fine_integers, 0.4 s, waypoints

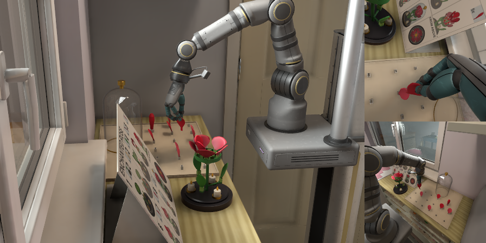R 448 72 171, -24 -20 -95, 75 58 -31, 0, tips 12 32 104, 18 41 105, 3 44 105. Base. Camera 626 1455 711, -13 -92 -37, -99 13 1
44831,7190,17094,-13117,-26715,4338,0,1221,3199,10426,1770,4102,10503,327,4416,10509,0,0,0

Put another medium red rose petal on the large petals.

42530,18923,22540,-6866,-29696,4564,0,1506,4400,10023,1726,3726,10308,349,4195,10431,-6,-7,-3
